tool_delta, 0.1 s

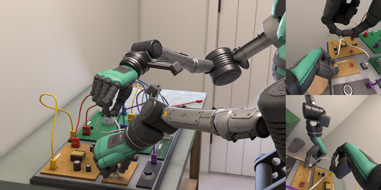R -82 358 883, -34 87 -36, -37 -47 -80, 0, tips 18 38 107, 20 51 108, 6 44 67, -10 41 59, -22 41 54. L -63 465 840, 2 91 41, 100 0 -7, 4, tips 18 -31 124, 16 -56 126, 6 -45 63, -10 -43 56, -22 -42 51. Base. Camera 514, 0 32 95, 100 0 0

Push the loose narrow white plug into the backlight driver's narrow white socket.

R500500500t500504498i500496498m500500500r500500500l500500500 L503500489497497509502t500502500i500498500m500500500r500500500l500500500 B500500500
